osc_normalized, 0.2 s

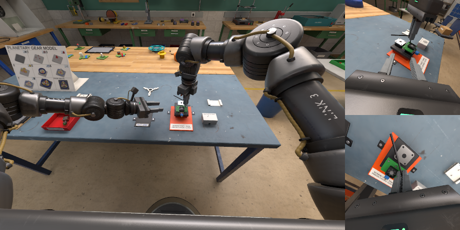R 618 -60 97, 0 0 -100, 78 -63 -1, 3. L 575 86 101, 44 -83 -34, -89 -46 0, 42. Base. Head 1 48. Camera 130 3 522, 67 2 -74, 3 -100 0

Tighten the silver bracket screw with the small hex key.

[0.003, -0.011, 0.000, -0.002, -0.007, -0.699, 1.00, 0.000, 0.000, 0.000, 0.000, 0.000, 0.000, 0.24, 0.000, 0.000, 0.000, 0.000, 0.000]
